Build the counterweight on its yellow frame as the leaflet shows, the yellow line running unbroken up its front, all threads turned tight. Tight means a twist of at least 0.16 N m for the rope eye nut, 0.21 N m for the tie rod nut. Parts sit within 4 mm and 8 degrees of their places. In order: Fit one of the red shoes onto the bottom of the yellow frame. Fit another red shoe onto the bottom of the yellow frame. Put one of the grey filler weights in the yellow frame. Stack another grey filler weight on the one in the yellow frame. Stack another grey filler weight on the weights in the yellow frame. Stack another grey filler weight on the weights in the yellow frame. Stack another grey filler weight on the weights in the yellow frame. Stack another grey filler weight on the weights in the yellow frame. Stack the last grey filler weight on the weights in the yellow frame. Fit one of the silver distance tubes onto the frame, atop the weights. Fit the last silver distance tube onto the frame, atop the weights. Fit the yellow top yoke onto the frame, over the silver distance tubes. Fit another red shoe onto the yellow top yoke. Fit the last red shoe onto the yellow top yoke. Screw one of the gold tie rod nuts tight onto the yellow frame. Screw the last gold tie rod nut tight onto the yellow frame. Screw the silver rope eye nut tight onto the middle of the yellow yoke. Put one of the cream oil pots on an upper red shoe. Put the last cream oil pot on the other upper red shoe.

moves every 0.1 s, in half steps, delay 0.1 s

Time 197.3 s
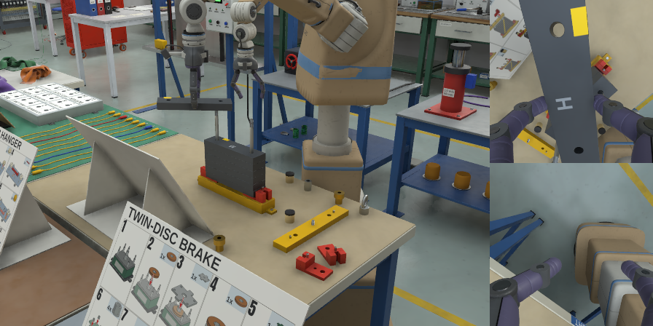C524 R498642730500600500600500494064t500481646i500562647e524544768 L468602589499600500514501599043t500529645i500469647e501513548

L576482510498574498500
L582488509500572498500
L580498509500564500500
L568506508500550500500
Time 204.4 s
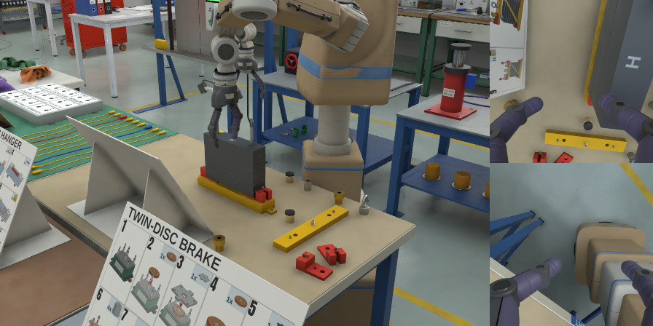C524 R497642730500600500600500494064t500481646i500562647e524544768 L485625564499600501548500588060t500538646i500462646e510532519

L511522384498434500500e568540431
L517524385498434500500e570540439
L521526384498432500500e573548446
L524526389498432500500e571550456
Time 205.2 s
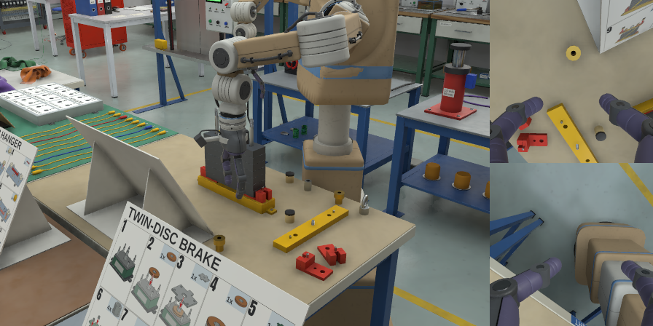C524 R497642730500600500600500494064t500481646i500562647e523544767 L493637516500600501454499589060t500538646i500462646e542551498

L535528393496442501500
L538530392496446499500
L537530393498452500500
L537530393498462502500
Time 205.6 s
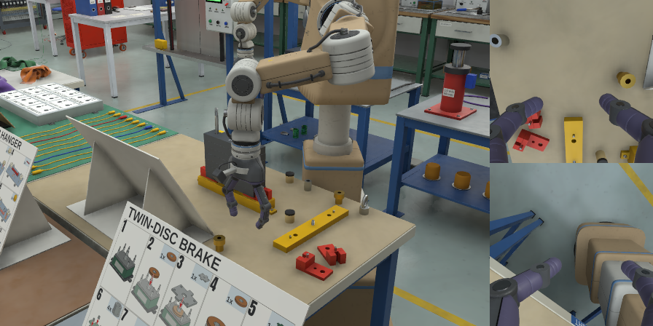C524 R497642730500600500600500494064t500481646i500562647e523544767 L500644493500600501422500563060t500538646i500462646e550556497

L537532395498476502500
L535534405496490501500
L531532415496496501500
L522530435496500501500e464506505
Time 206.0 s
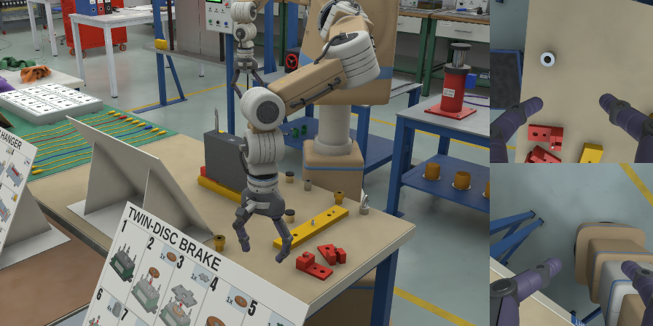C524 R497642730500600500600500494064t500481646i500562647e523544767 L509652472500600501413500549060t500538646i500462646e547556497

L510528463e468514507
L501520486e481512504
hold
L500498502
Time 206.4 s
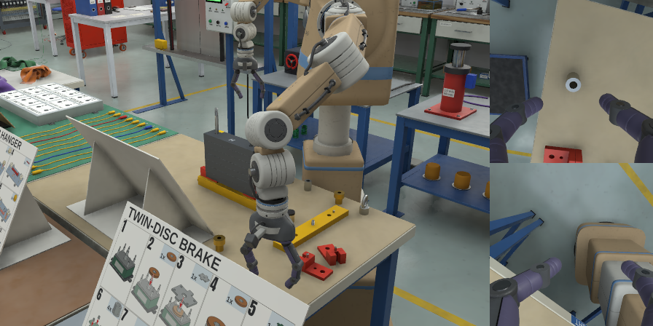C524 R497642730500600500600500494064t500481646i500562647e523544768 L511658464500600500413500549060t500538646i500462646e543558498

hold
hold
hold
hold
L499498504
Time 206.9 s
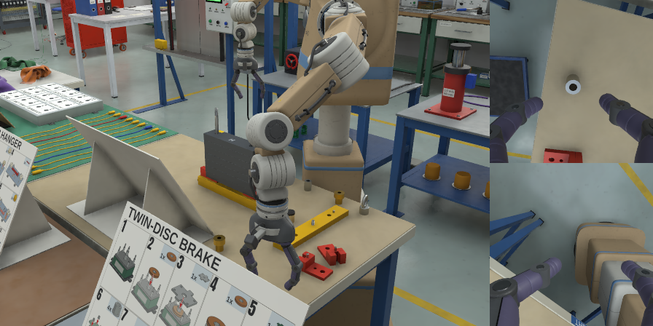C524 R497642730500600500600500494064t500481646i500562647e523544767 L511658464500600500413500549060t500538646i500462646e544558498

hold
L499496504
hold
hold
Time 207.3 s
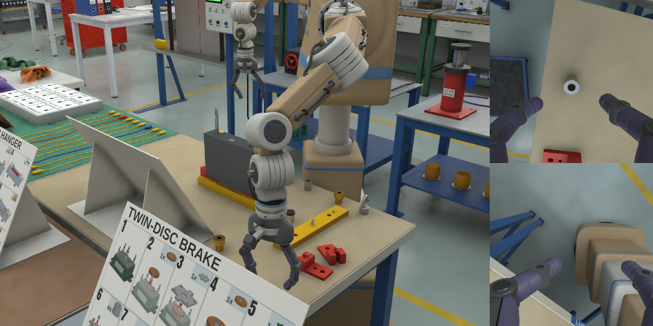C524 R497642730500600500600500494064t500481646i500562647e523544767 L510658465500600500413500549060t500538646i500462646e543558498

Lt500494499i500506500
Lt500497499i500504500
Lt500487498i500518497
Lt500495500i500505500
Lt500496501i500504501
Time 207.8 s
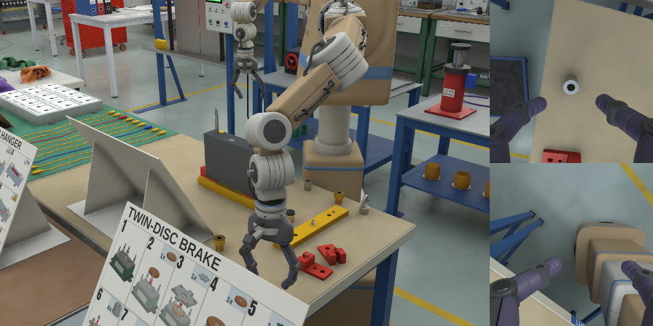C524 R497642730500600500600500494064t500481646i500562647e523544767 L510658465500600500413500549041t500529645i500472645e543558498

Lt500495499i500507499
Lt500483495i500525492
Lt500494499i500508499
L502500502t500505502i500492503
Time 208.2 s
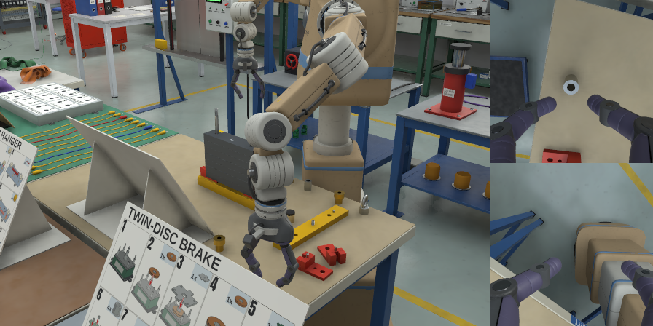C524 R497642730500600500600500494064t500481646i500562647e523544767 L510658465500600500413500549024t500522644i500481644e543558498

L502520502
L502542502
L502548502
L502544502i500499500
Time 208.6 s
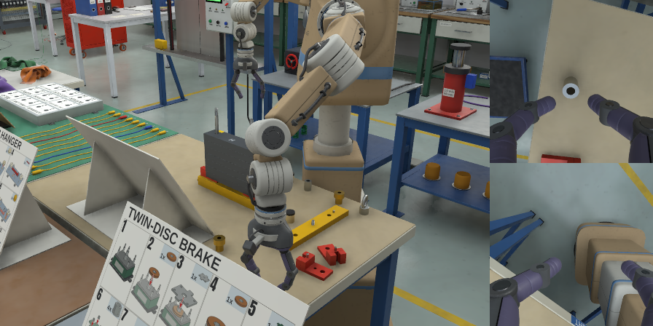C524 R497642730500600500600500494064t500481646i500562647e523544767 L510665465500600500413500549036t500526646i500474647e539561499

L502532502
L503524503
L502512500
hold
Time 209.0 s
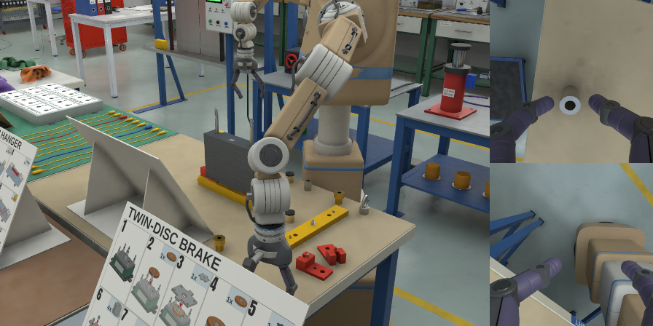C524 R497642730500600500600500494064t500481646i500562647e523544768 L510672465500600500413500549036t500527646i500474647e536565501

hold
hold
Lt500495500i500505500
hold
Lt500495500i500505500
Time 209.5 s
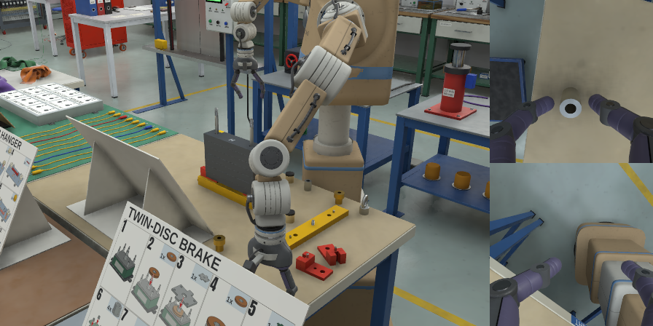C524 R497642730500600500600500494064t500481646i500562647e523544767 L510672465500600500413500549032t500524646i500476647e536565501

Lt500495500i500505500
Lt500495500i500505500
Lt500495500i500505500
Lt500495500i500506500
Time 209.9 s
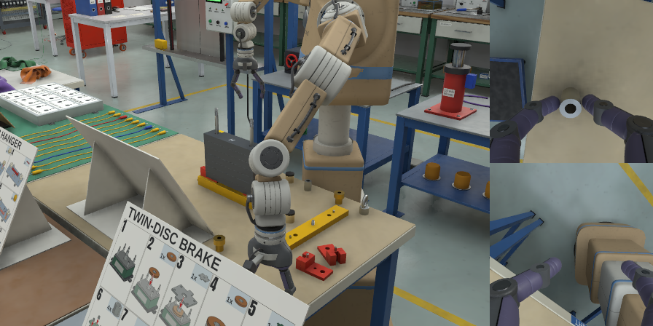C524 R497642730500600500600500494064t500481646i500562647e523544767 L510672465500600500413500549020t500518646i500481647e536565501

Lt500498499i500504498
Lt500493497i500512495
Lt500488495i500519492
Lt500486494i500520491
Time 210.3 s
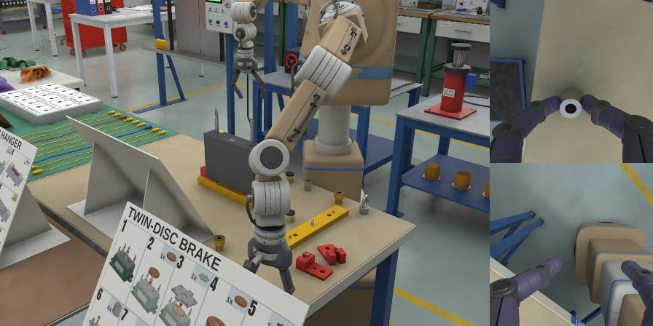C524 R497642730500600500600500494064t500481646i500562647e523544767 L510672465500600500413500549016t500517646i500484646e536565501

Lt500486494i500520492
hold
hold
hold
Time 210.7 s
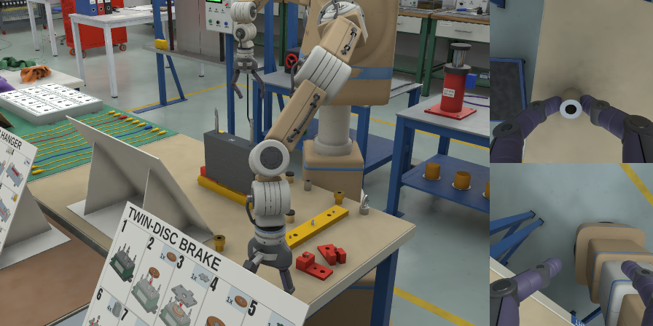C524 R497642730500600500600500494064t500481646i500562647e523544768 L510672465500600500413500549015t500516645i500484646e536565501

L502478502
L503460503
L502456509
L500460520500502500500
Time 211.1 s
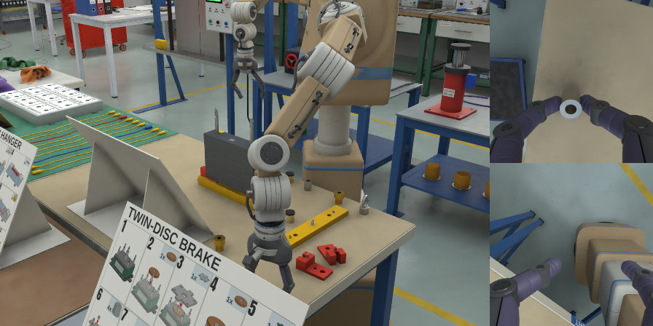C524 R497642730500600500600500494064t500481646i500562647e523544768 L510667465500600500413500549015t500516645i500484646e540561499

L492458547500508500500
L486454573500516498500
L480448594502526498500
L478446604502532500500
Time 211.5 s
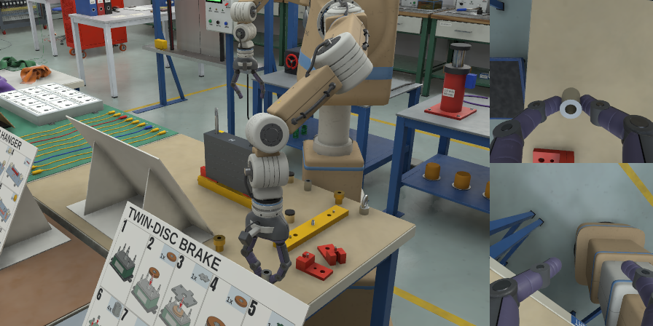C524 R497642730500600500600500494064t500481646i500562647e523544767 L507659476500600499417500556015t500516645i500484646e549557497

L479446608500536500500
L478446610500542498500
L479448608502544498500
L476448609502546498500
